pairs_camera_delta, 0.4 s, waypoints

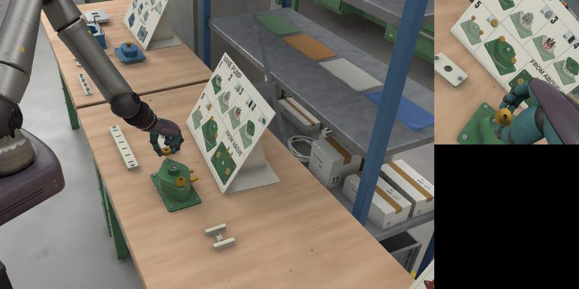R -153 18 1371, 0 81 58, 85 -31 43, 23, tips 15 27 124, 23 65 125, 6 64 125, -10 42 56, -22 41 51. Base. Camera 927, 1 -81 -59

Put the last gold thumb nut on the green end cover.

position x=+0 y=+2 z=+3 rotation rx=+0.4 ry=-42.8 rz=-30.8 grip=-15 thumb thumb_x=+1 thumb_y=+12 thumb_z=-3 index index_x=-1 index_y=-6 index_z=-1 middle middle_x=+0 middle_y=-6 middle_z=-2 ring ring_x=+0 ring_y=+0 ring_z=+0 little little_x=+1 little_y=-1 little_z=+0 | base forward=+0 left=+0 turn_left=+0.0
